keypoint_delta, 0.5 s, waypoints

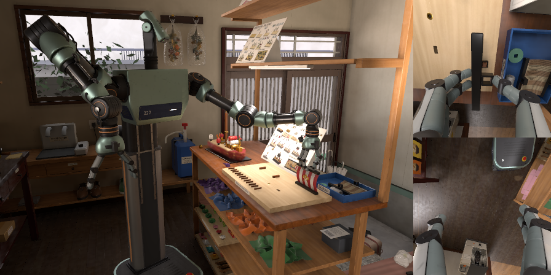R -310 351 886, 0 100 0, 77 0 64, 126, tips 0 -75 146, 12 74 147, -12 74 147. L 480 458 1286, 0 100 0, 94 0 34, 34, tips 0 26 146, 12 -25 147, -12 -25 147. Base. Camera 593, 0 24 97, 100 1 0

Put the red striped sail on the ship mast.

R500500500 L498474501485500494514500505t500483494i500513496m500513496 B500500500
